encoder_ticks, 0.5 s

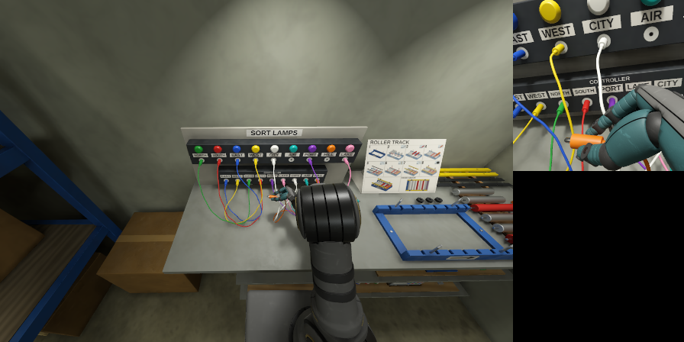R joints -30 25 -40 130 -58 -53 106, 506 82 167, 20 79 -59, 97 -25 0, 5, tips 13 26 105, 14 48 107, 5 38 53. Torso joints 581. Base. Head 0 42. Camera 24 159 741, 75 0 -66, 0 -100 0
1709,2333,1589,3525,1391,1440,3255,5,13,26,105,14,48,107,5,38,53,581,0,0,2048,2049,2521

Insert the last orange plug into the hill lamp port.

1746,2317,1563,3367,1406,1663,3437,0,14,48,97,17,26,97,5,38,53,581,0,0,2048,2049,2521
